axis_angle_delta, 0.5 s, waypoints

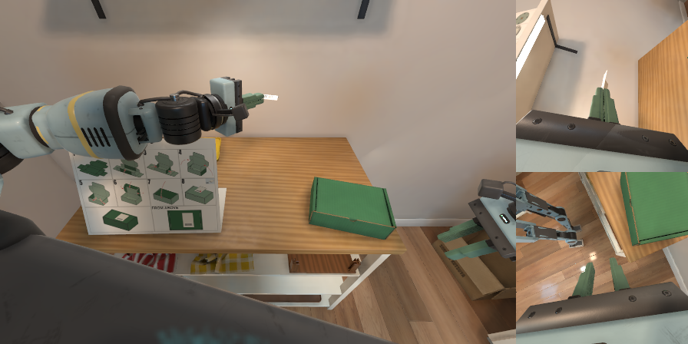R 388 -318 190, -1 37 -93, 100 3 0, 29. L 559 146 380, 87 -48 -12, -14 0 -99, 0. Base. Head 15 44. Camera 96 21 593, 69 19 -70, 26 -97 0

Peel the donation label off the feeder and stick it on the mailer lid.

right position: 0.0 0.0 0.1
left position: -0.1 0.0 0.1; gripper: 0.0
base: 0.7 -7.6 -0.4
